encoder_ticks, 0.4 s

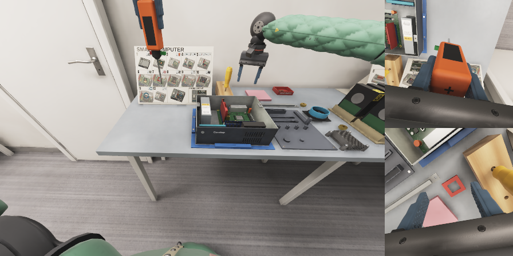R joints 109 39 -97 95 -75 93 -111, 814 -161 147, 0 0 -100, 24 97 0, 69. L joints 145 47 -110 112 131 -97 61, 581 194 373, 0 -1 -100, 1 100 -1, 42. Torso joints 448. Base. Camera 144 13 394, 74 11 -67, 15 -99 0
3290,2489,944,3123,1197,3112,786,69,3700,2579,798,3319,3541,945,2739,42,448,0,0,2048

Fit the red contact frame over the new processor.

3244,2466,944,3055,1153,3095,508,69,3701,2579,798,3319,3542,944,2739,32,448,0,0,2048
